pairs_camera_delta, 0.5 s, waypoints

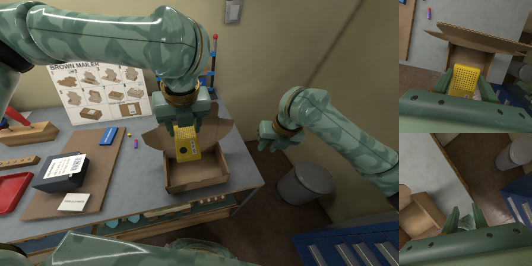R 235 51 484, 2 54 84, 99 11 -9, 30. L -40 -9 371, -4 52 85, 98 -16 14, 57. Base. Head 8 50. Camera 1335, 0 -64 -77

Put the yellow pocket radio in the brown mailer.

R: position x=+0 y=-1 z=+0 | L: position x=-17 y=+126 z=+160 rotation rx=+0.4 ry=+0.0 rz=+0.0 grip=-10 | base forward=+0 left=+0 turn_left=+0.0
